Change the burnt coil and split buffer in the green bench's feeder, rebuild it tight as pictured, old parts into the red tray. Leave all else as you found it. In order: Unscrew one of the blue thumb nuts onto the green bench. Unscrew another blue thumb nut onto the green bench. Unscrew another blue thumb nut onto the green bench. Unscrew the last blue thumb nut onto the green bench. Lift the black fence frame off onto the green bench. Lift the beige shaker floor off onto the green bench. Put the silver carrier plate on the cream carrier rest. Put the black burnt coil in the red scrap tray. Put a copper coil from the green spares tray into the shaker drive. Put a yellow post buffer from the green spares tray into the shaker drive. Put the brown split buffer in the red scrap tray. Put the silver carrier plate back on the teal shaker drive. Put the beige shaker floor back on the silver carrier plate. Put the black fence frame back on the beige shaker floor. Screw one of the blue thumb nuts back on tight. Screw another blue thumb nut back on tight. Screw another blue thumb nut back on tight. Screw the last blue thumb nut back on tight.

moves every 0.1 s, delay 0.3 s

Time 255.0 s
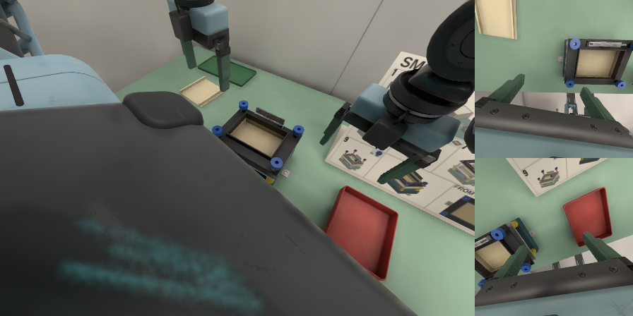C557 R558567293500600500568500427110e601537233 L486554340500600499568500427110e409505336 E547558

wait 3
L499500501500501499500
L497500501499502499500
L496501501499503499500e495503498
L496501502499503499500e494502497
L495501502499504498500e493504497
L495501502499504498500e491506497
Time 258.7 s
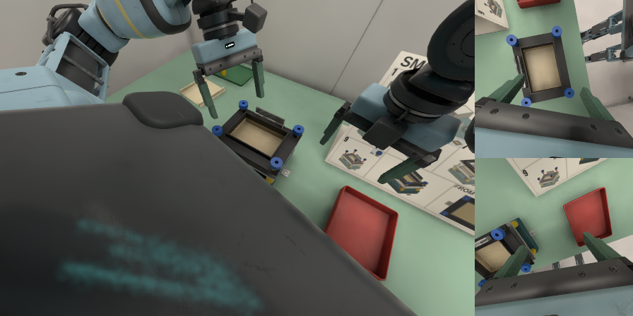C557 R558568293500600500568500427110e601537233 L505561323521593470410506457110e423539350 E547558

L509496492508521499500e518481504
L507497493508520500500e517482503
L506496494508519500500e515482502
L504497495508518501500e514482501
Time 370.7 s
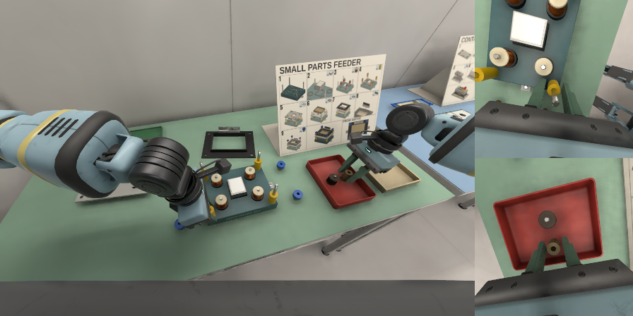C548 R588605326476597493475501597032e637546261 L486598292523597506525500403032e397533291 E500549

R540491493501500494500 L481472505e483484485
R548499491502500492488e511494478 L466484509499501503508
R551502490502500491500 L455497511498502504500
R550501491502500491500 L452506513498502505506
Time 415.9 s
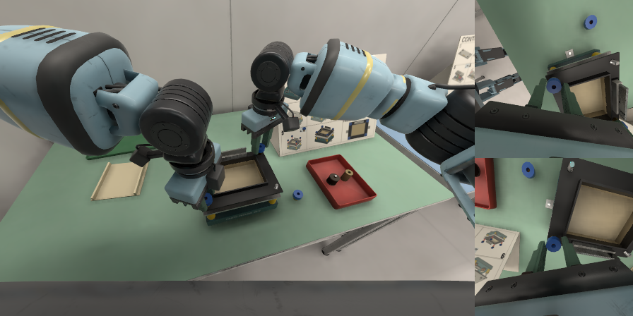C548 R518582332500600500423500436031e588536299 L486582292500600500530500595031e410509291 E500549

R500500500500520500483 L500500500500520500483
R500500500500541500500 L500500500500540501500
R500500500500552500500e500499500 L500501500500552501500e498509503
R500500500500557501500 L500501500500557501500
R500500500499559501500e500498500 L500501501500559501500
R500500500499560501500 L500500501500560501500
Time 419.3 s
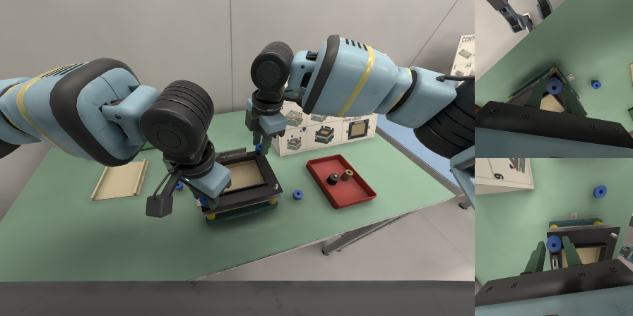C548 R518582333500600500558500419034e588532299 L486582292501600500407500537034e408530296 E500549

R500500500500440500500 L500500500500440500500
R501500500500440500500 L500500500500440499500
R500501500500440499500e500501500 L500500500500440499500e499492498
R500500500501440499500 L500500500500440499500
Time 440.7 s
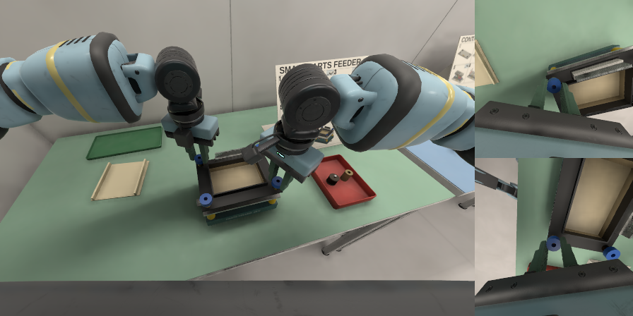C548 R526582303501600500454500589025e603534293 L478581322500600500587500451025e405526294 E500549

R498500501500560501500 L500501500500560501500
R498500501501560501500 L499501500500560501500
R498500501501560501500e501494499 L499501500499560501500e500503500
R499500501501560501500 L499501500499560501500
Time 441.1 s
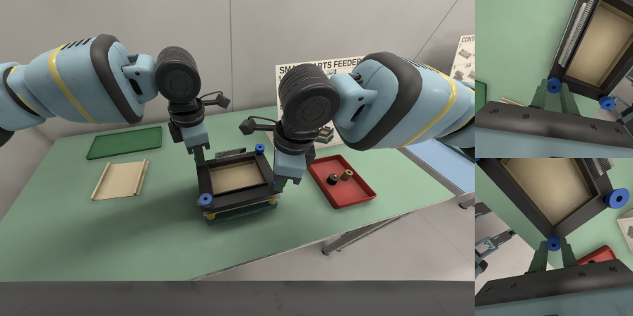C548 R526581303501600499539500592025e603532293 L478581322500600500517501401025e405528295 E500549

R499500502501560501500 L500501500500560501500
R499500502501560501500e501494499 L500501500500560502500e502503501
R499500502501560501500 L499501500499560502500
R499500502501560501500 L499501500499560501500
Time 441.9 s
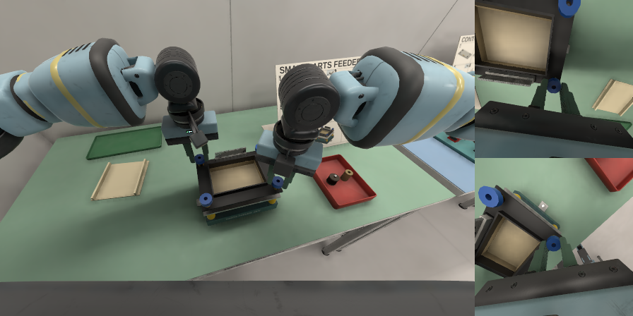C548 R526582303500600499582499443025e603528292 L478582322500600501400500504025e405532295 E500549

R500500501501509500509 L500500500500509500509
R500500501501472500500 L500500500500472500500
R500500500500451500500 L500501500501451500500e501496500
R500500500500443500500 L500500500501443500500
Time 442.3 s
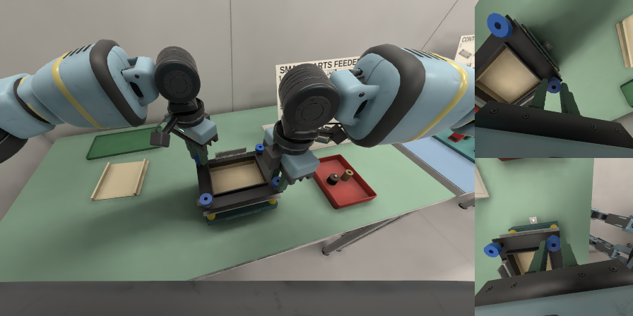C548 R526582303501600500526499404036e603526292 L478582322500600500426500567035e406533295 E500549

R500500500500441500500e502504500 L500500500501441499500
R500500500500440500500 L500500500500440499500
R500500500500440500500 L500500500500440499500e499494499
R500500500500440499500 L500500500500440499500
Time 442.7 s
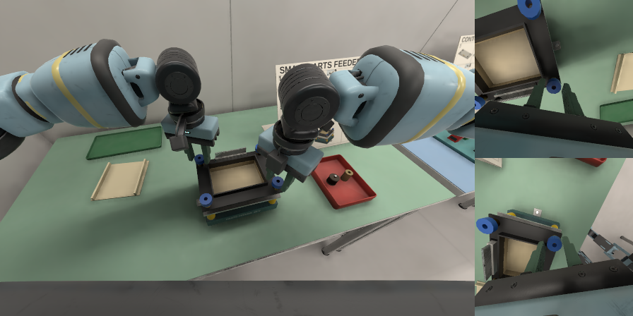C548 R526582303500600500584500445034e603529292 L478582322499600501400499500034e406532295 E500549

R501500500500440499500e499504501 L500499500501440499500
R500500500500440500500 L500499500501440499500
R500500500500440500500 L500500500500440499500e502495500
R500501500500440500500 L500501500500440499500
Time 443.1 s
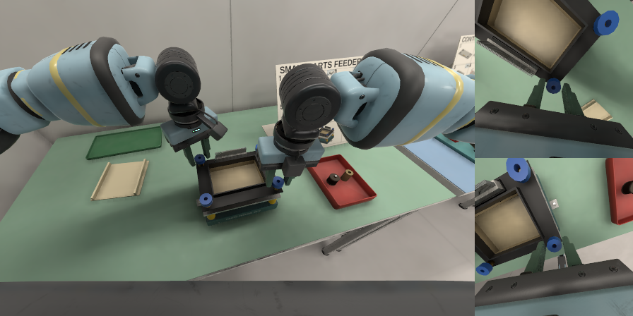C548 R526582303500600500595500531034e603531293 L478582322500600500437500423034e405530295 E500549

R500500500500440500500e498504501 L500500501500440499500
R500500500500440500500 L500500500500440499500e500494499
R500500500501440500500 L500500500500440499500
R500500500501440500500 L500500500501440500500
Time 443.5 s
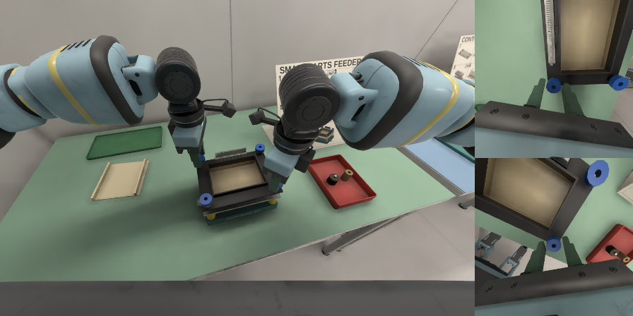C548 R526582303500600500536500593034e603534293 L478582322500600501520501402034e405528295 E500549

R500500500500441499500e499503501 L500501500500441499500e501495500
R500500500500440499500 L500499500500440499500
R500500500500440500500 L499499500500440499500
R500500500500440500500e500503500 L500500500501440499500e500493499
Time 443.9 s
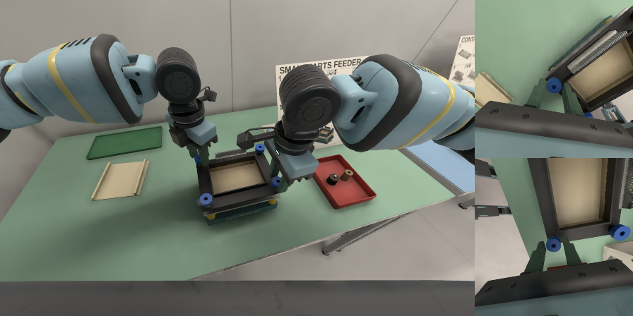C548 R526582303500600500450500587034e603535293 L478582322499600501589501454034e406526295 E500549

R500500501501440500500 L500500500501440499500
R500500500501440500500 L500500500500440499500
R500501499500440500500 L500500500500440499500e502492499
R500500500500441499497e501500500 L500500500501441499497
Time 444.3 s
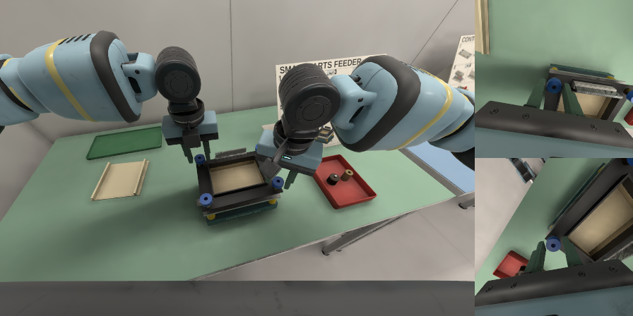C548 R526582303500600500401500516034e602537293 L478582322500600501592500540034e406523294 E500549

R500500500500445500507 L500500500501445499500
R500500500500453500500 L500500500500453499500
R500501500500472500500 L500500500500472500500
R500499500500490500500 L500500500500490500500
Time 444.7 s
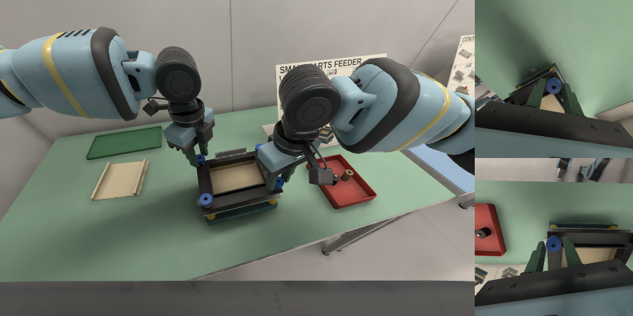C548 R526582303500600500424500434031e602538294 L478582322499600501528500596031e406520293 E500549

R500500500
L500500500
hold
hold
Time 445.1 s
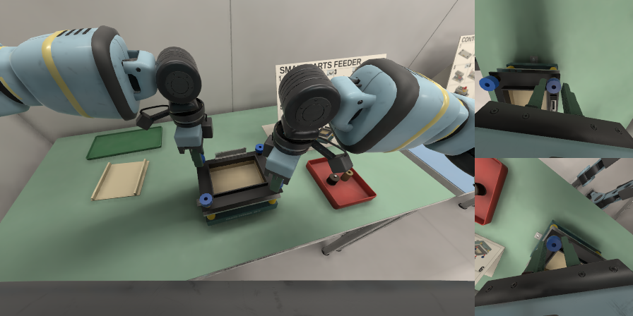C548 R526582303500600500451500413031e602539294 L478582322499600500493500600031e406520294 E500549

R500500500500520500483 L500500500500520500483
R500500500500540500500 L500500500500540501500e501502501
R500500500500552500500 L500501500500552501500
R500500500500557500500e500495500 L500501500499557501500
R500500500500560500500 L500501500499560501500
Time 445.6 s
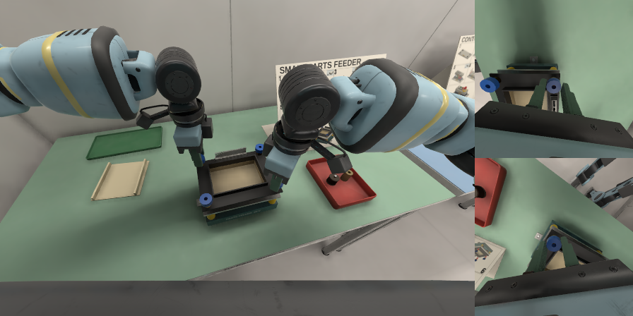C548 R526582303500600500435500424026e602539294 L478582322500600500513500599026e406521294 E500549

R500500500500560500500 L500500500500560501500e499506501
R500500500500560500500 L500500500499560501500
R499500500500560501500e501494499 L500500500499560501500e500504501
R499500500500560501500 L500501500499560501500
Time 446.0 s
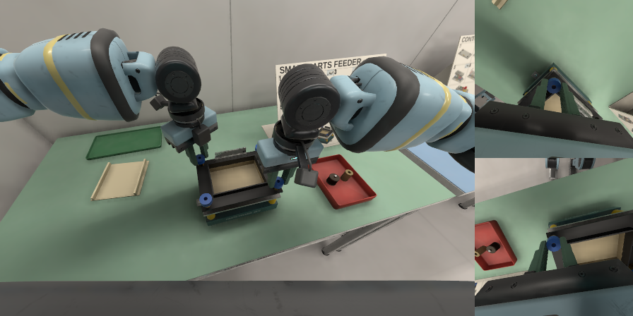C548 R526582303500600500400500498025e602537294 L478582322500600501583500556025e406523294 E500549

R499500500500560501500 L500501500500560502500
R499500500500560501500e501495499 L500501500500560502500e501504501
R499500500500560501500 L500501500500560502500
R499500500500560501500 L500501500500560502500
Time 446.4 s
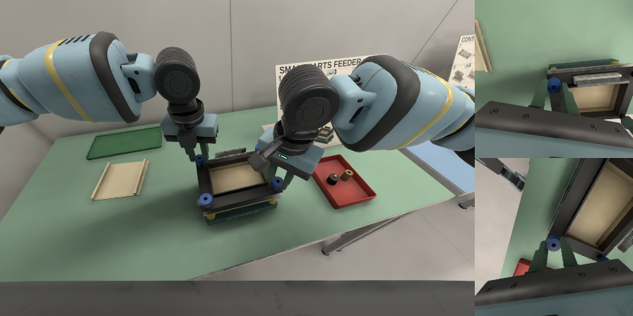C548 R526582303500600500435501576025e603536293 L478582322500600500596500471025e405526295 E500549

R498500501501560501500e500495500 L500501500500560502500e501504501
R498500501501560501500 L500501500500560501500
R499500501501560501500 L500501500499560501500
R499500501501560501500e500494499 L500501500499560501500e501503501
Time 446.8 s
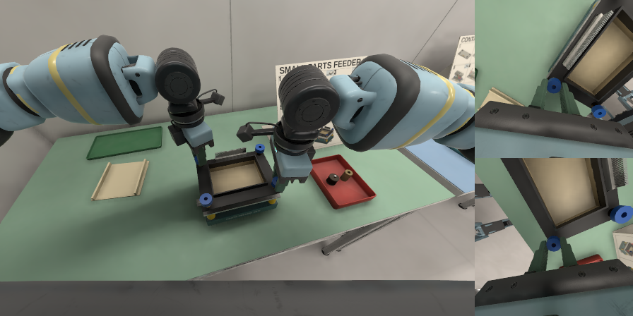C548 R526582303501600499519500598025e603533293 L478582322500600500538500407025e405528295 E500549

R499500501501560501500 L500501500500560501500
R499500502501560501500 L500501500500560501500
R499500502500560500500e500493499 L500501500500560502500e501503501
R499500502500560501500 L500501500500560502500
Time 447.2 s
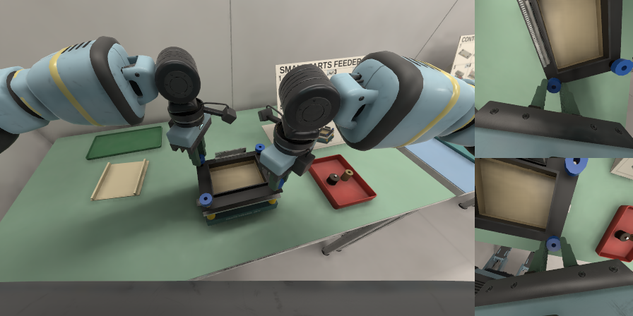C548 R526582303500600500588500548025e603531293 L478582322500600500452500412025e405530295 E500549

R499500502501560501500 L500501500499560501500
R499500502501560500500 L500501500499560501500e502502501
R499500502501559501500 L500501500499559502500
R500500501501555501500e501492498 L500501500499555502500
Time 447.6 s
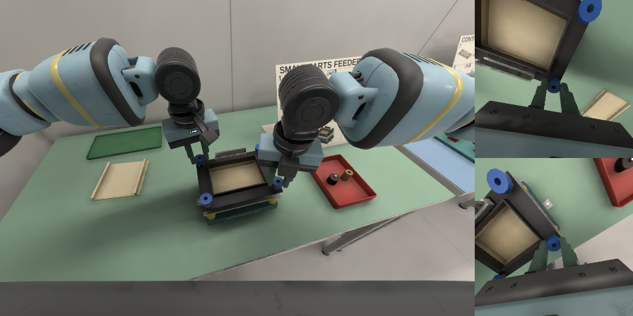C548 R526582303500600499592499462025e603529293 L478582322500600501402500482025e405532296 E500549

R500500501501544500515 L500500500499544501515
R500500501501509500509 L500500500500509500509
R500499501501472501500 L500500500501472500500e501497500
R500500500500451500500 L500500500500451500500
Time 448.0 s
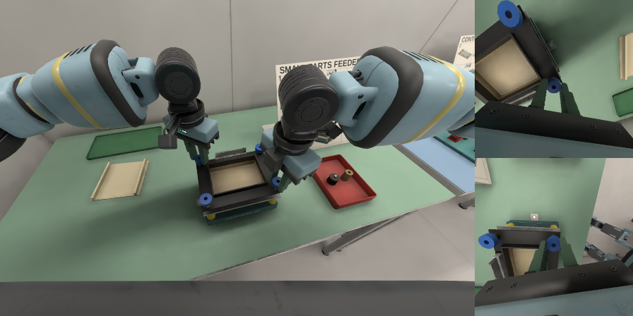C548 R526582303500600499534499406025e603526292 L478582322500600500420500560026e406533296 E500549

R500500500500443500500 L500500500500443500500e499494499
R500501500500440500500 L499501500500440499500
R500500500500440500500e501502500 L500499500501440499500
R500500500500440499500 L500500500501440499500
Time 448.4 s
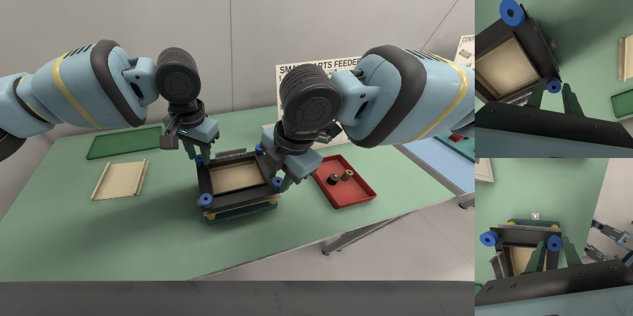C548 R526582303500600500570500428034e603529292 L478582322500600500403500523034e406532296 E500549

R500499500501440499500 L500500500501440499500e502495500
R500500500500440500500 L500501500500440499500
R500500500500440500500 L500499500500440499500e502494500
R500501500500440500500 L500500500500440499500
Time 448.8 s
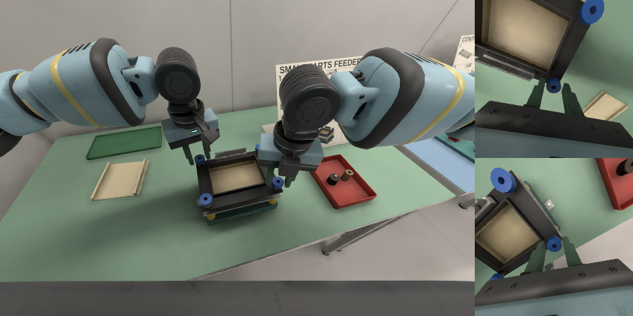C548 R526582303500600500600500509034e603530293 L478582322500600501421500438034e405530295 E500549

R500500500500440499500 L500499500501440499500
R500500500500441499500e499503501 L500500500500440499500e500494499
R500500500500440500500 L500500500500440499500
R501500500500440500500 L500500500500441499500
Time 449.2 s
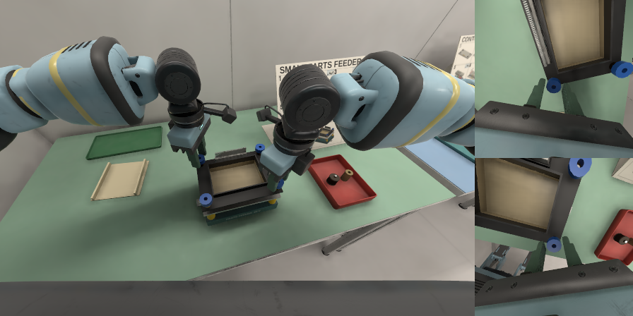C548 R526582303500600500556500583034e603533293 L478582322500600501498501400034e405529295 E500549

R501501500500440500500e500503500 L500500500500441499500e502495500
R500500500501440500500 L500500501501440499500
R499500500501440500500 L500500500501440499500
R500500500500440500500 L500500499500440499500e501493499
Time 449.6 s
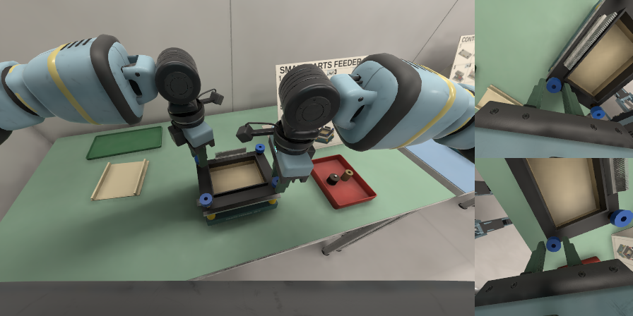C548 R526582303500600499471501596034e603535293 L478582322500600500576500435034e406527295 E500549

R500500500500440499500 L500500500500440499500
R500500500500440499500e498501501 L500500500500440499500
R500501500500440500500 L500501500500440499500
R500500500500441500500 L500499501501440499500e502492499
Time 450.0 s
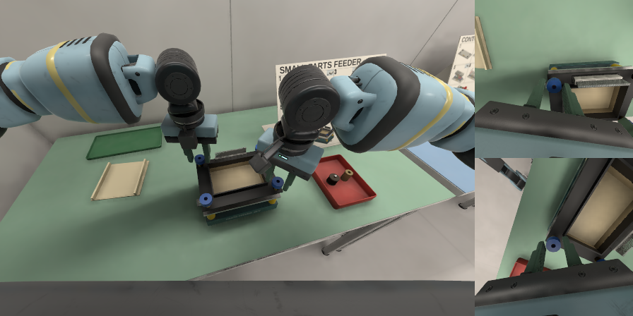C548 R526582303500600500407500537034e603537293 L478582322500600501598500519034e406524294 E500549

R500500500500441500497 L500499500501441499497
R500500500500445500500 L500500499500445499500
R500500500500453500500e500500500 L500500500500453499500e501494499
R500500500500472500500 L500500501500472500500
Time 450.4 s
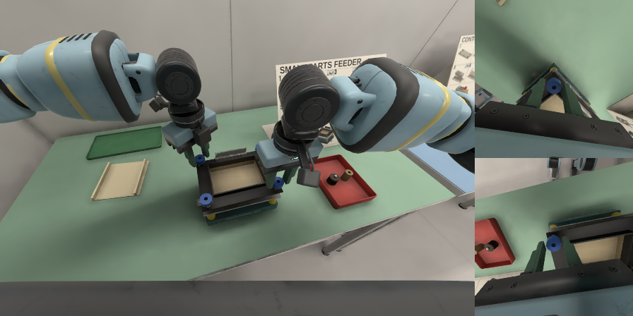C548 R526582303500600500412500452034e602538294 L478582322500600501547500588034e406521294 E500549

R500500500500490500500 L500500500500490500500
hold
hold
hold
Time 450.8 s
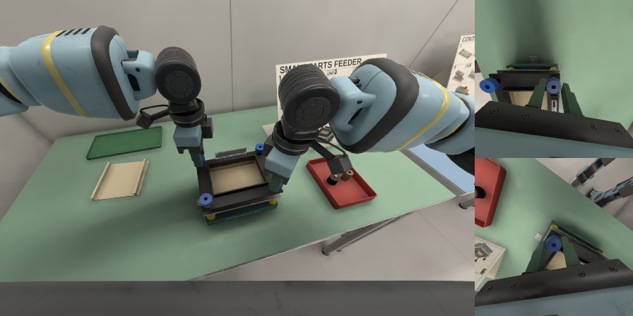C548 R526582303500600500451500413031e602539294 L478582322499600500494500600031e406520294 E500549

hold
R500500500500519500483 L500500500500520500483
R500500500500540500500 L500500500500540501500
R500500500500552500500 L500500500500552501500e500504501
R500500500500557500500 L500500500500557501500
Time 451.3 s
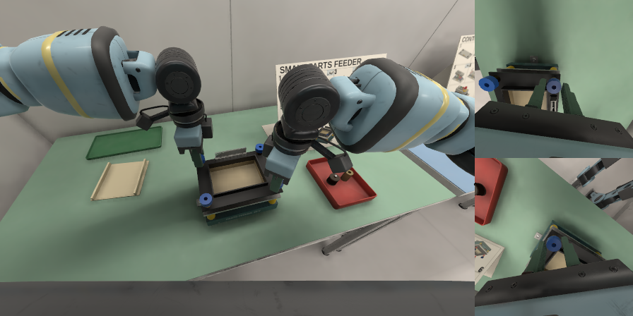C548 R526582303500600500449500414031e602539294 L478582322500600500497500600031e406520294 E500549

R500500500500560500500e502494499 L500500500499559501500
R500500500500560500500 L500500500499560501500
R500500500500560500500 L500500500499560501500
R499500500500560500500 L500500500499560502500e500504501
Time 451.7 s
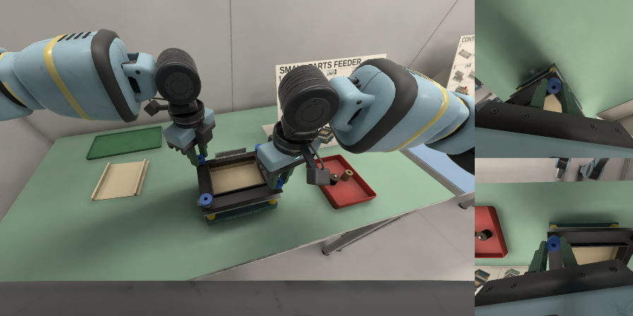C548 R526582303500600500403500475025e602538294 L478582322500600501568499573026e406523294 E500549

R499500500500560500500 L500500499499560502500
R499500500500560500500e500494500 L500500500500560501500
R499500500500560500500 L500500500500560501500e501503501
R499500500501560500500 L500500500500560501500
